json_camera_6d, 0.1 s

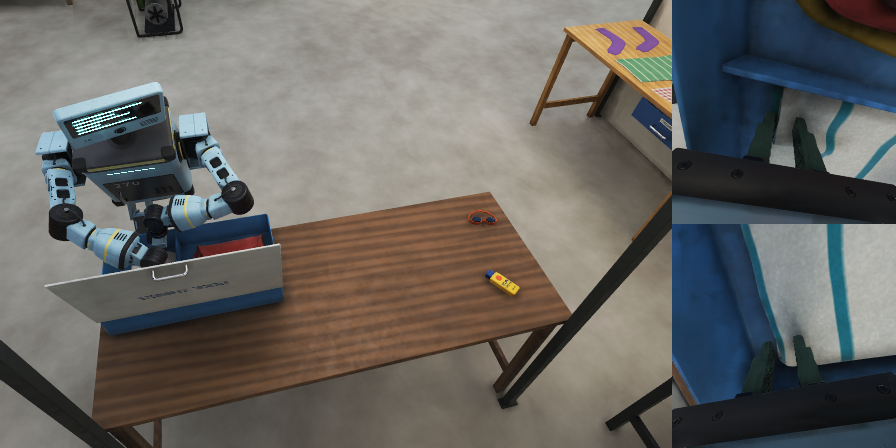R -626 277 1629, -10 76 64, -25 -64 72, 24. L -680 110 1771, -13 65 75, 24 75 -61, 22. Base. Camera 1488, 3 -66 -75
{"right": {"position": [-0.626, 0.277, 1.629], "rotation": [-0.963, 0.094, -0.253, -0.252, -0.645, 0.722], "gripper": 0.024}, "left": {"position": [-0.680, 0.110, 1.771], "rotation": [0.961, -0.099, 0.259, 0.243, 0.753, -0.612], "gripper": 0.022}, "base": [0.000, 0.000, 0.000]}

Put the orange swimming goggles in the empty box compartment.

{"right": {"position": [-0.625, 0.273, 1.624], "rotation": [-0.963, 0.097, -0.250, -0.252, -0.646, 0.721], "gripper": 0.024}, "left": {"position": [-0.680, 0.106, 1.767], "rotation": [0.961, -0.102, 0.257, 0.243, 0.754, -0.610], "gripper": 0.022}, "base": [0.000, 0.000, 0.000]}
